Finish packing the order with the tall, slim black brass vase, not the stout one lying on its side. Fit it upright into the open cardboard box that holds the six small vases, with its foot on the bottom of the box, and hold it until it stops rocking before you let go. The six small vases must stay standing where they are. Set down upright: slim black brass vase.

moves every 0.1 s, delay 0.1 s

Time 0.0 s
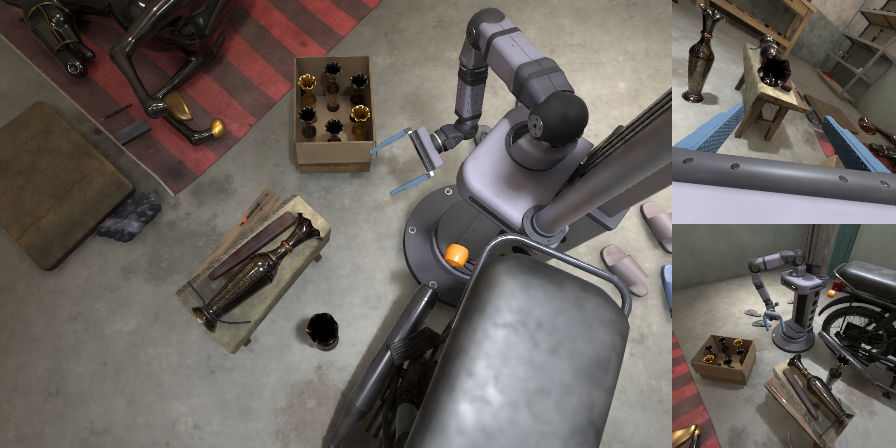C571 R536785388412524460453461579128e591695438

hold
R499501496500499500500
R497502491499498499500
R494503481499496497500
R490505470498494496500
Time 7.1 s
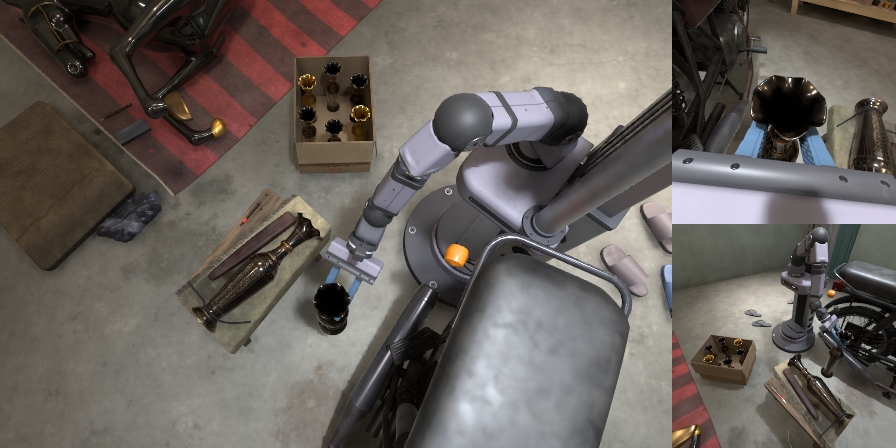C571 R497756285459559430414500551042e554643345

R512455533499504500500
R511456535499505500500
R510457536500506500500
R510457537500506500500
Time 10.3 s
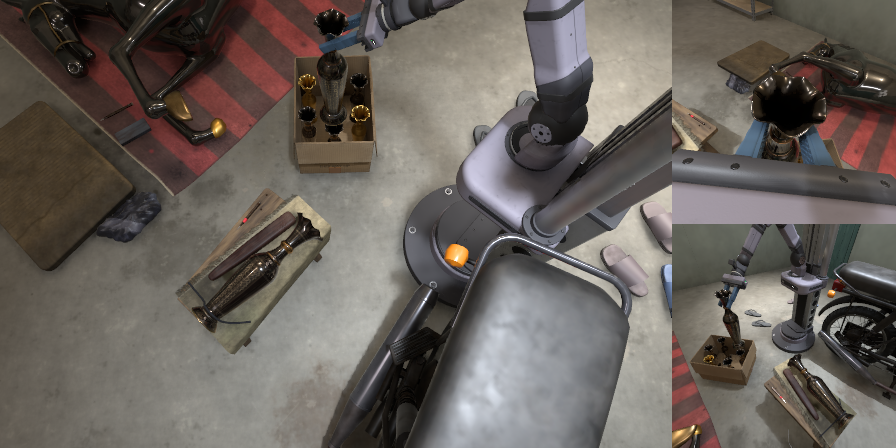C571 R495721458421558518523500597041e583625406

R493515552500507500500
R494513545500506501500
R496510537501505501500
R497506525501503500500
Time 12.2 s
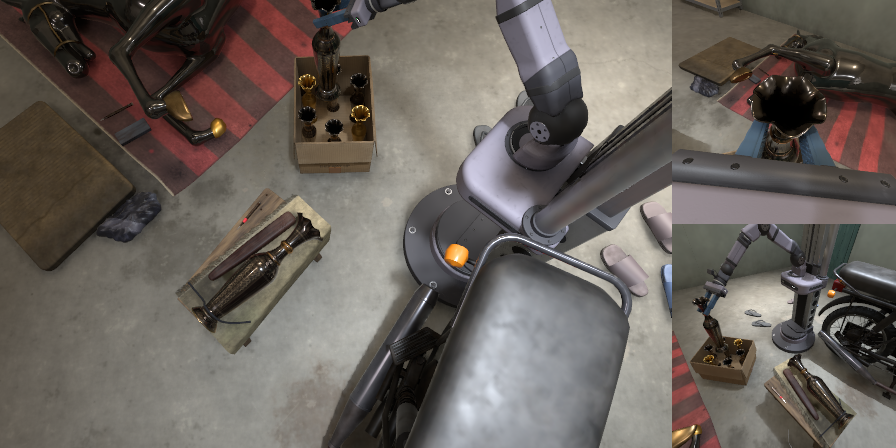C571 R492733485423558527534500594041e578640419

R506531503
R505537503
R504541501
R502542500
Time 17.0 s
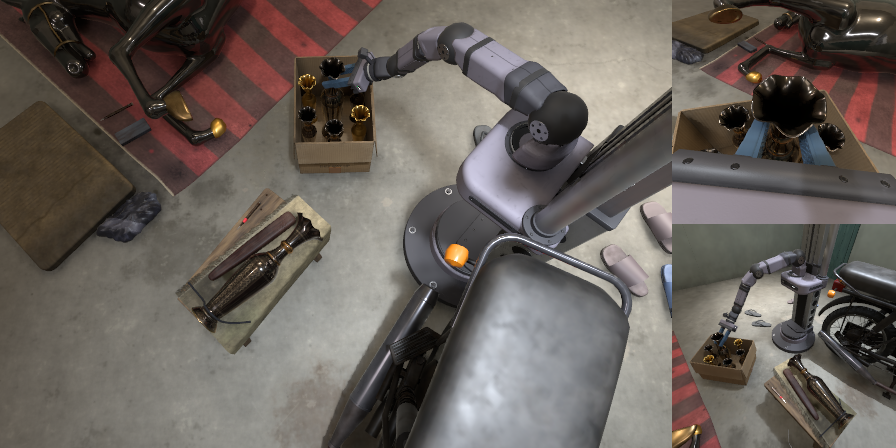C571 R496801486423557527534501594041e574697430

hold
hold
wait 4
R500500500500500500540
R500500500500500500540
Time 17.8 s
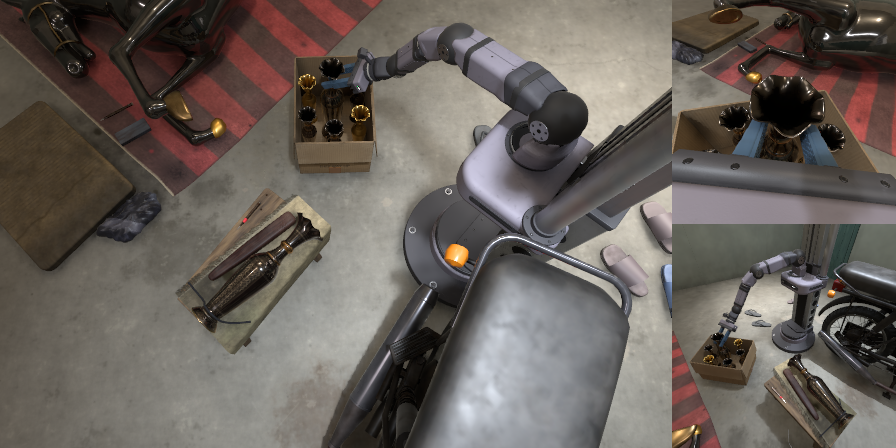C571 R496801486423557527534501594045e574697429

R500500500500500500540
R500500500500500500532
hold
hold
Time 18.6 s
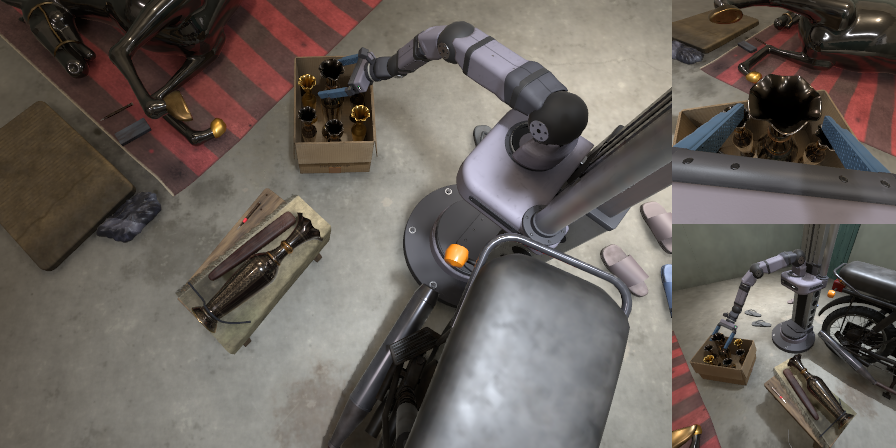C571 R497800486423557528534501594128e574696430

R522480493501500500500
R528476492
R530475490
R531474489500499500500
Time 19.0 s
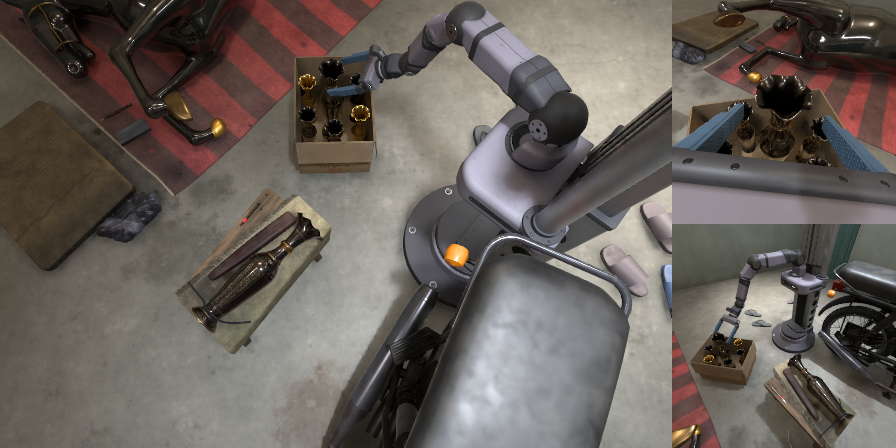C571 R507791482423557528534500594128e578679434

R529476490
R525479492
R519484493
R513489495
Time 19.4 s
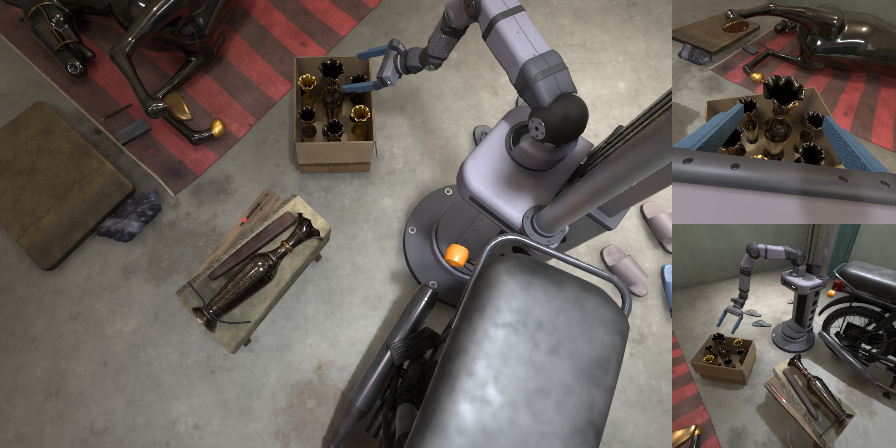C571 R518782478423557528534500594128e583669435

R507494497
hold
hold
hold
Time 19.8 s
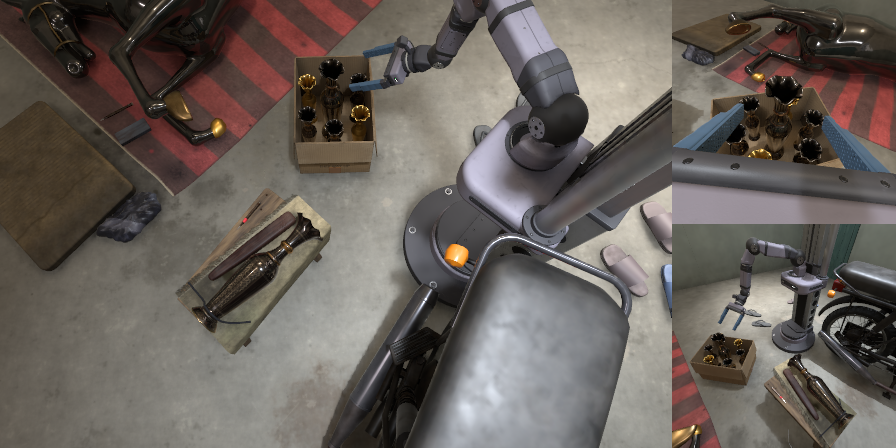C571 R521779477422557528533500594128e585665435

hold
hold
R500500501
hold
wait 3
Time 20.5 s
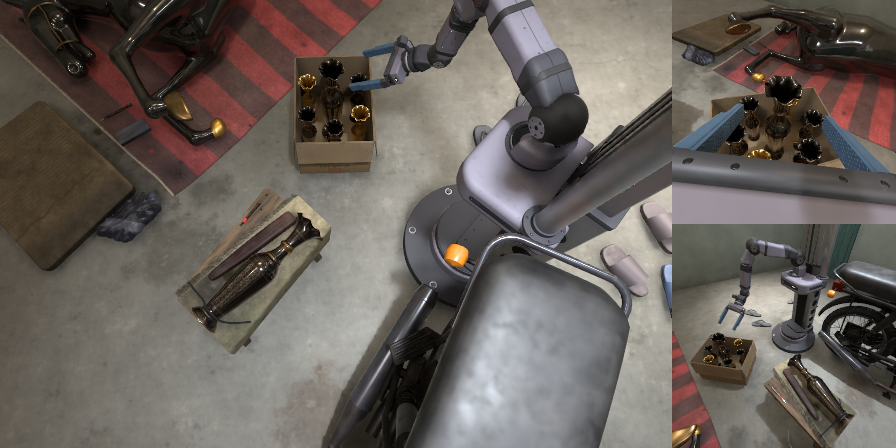C571 R521779477422557528533500594128e585665435

hold
hold
hold
hold
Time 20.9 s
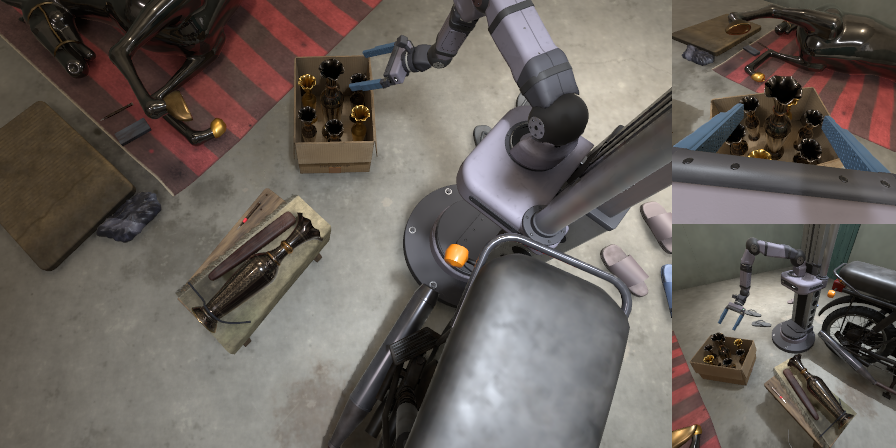C571 R521779477422557528533500594128e585665435

hold
hold
hold
hold
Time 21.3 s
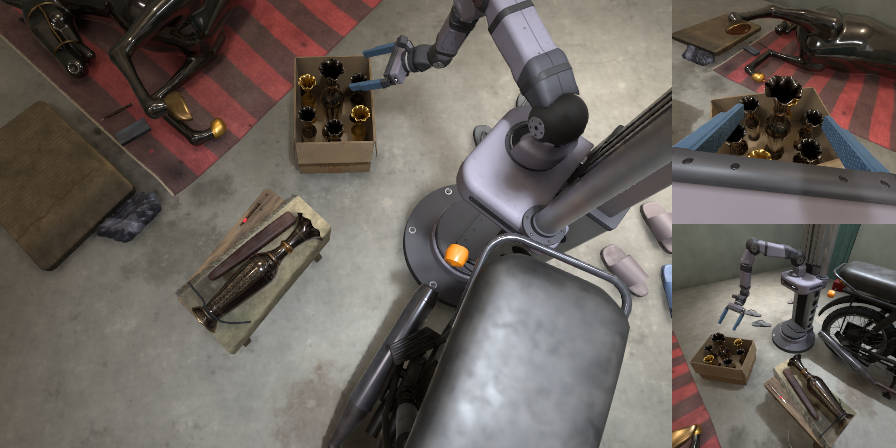C571 R521779477422557528533500594128e585665435

hold
hold
hold
hold
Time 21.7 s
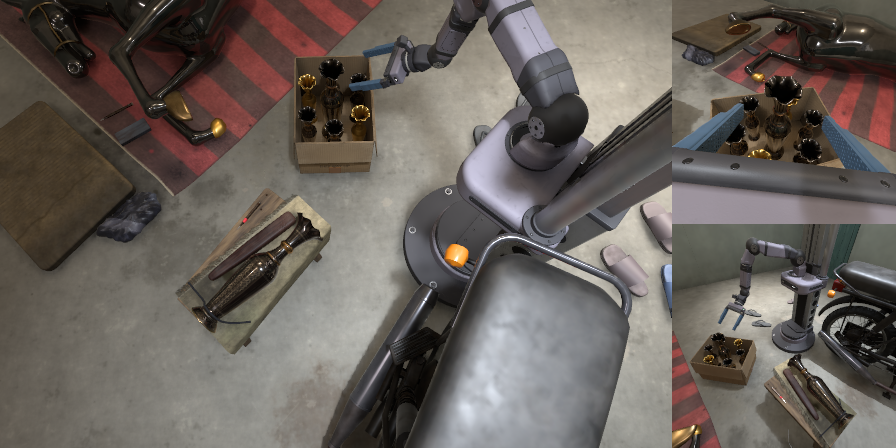C571 R521779477422557528533500594128e585665435

done
